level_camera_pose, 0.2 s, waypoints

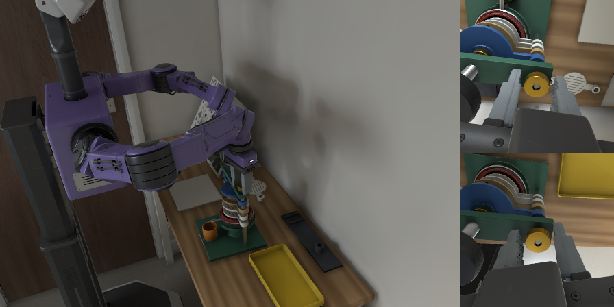R -11 725 995, 0 100 0, 57 0 -82, 38. L -59 725 1144, 0 100 0, -25 0 97, 38. Base. Camera 974, -3 52 85, 100 6 0
R497681499500600500557500418038 L485681536500600500475500597038 B500500500

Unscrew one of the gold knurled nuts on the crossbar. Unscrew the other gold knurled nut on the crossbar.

R497681499500600500477500403038 L485681536500600500554500584038
